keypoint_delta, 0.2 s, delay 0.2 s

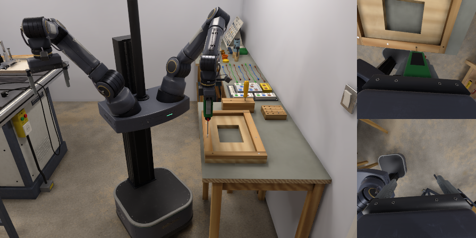R -500 409 991, 0 100 0, -83 0 -56, 110. L 127 605 1158, 2 100 0, -1 0 -100, 42. Base. Camera 810, -1 49 87, 100 2 0

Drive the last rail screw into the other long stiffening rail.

R500499500501501499501501499 L502513501497500511497500491 B500500500
